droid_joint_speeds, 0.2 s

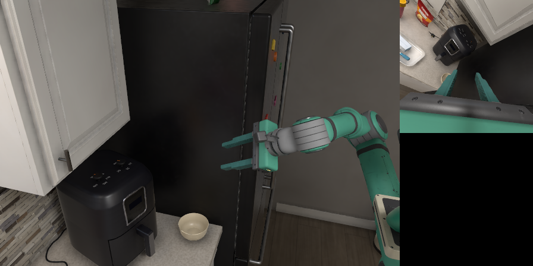R joints -11 115 -47 127 -100 95 26, 198 497 506, 32 77 -55, 75 15 64, 56. Camera -597 334 1019, 84 26 -47, 29 -96 0

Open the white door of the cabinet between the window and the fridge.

[-0.51, 0.01, -0.31, -0.06, -0.70, -0.10, 0.81, 0.56]
